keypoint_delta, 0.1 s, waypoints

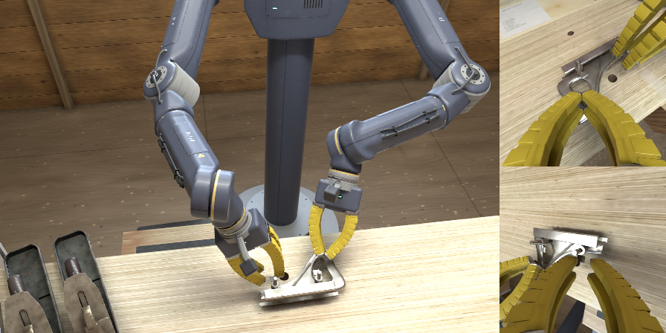R 33 840 532, 43 90 -9, -90 42 -14, 20. L 151 847 575, -23 70 -67, -94 0 33, 0. Camera 880, -1 71 70, 100 1 0

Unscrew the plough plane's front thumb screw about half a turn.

R500512498497501502505498503 L501502499495502504503502501
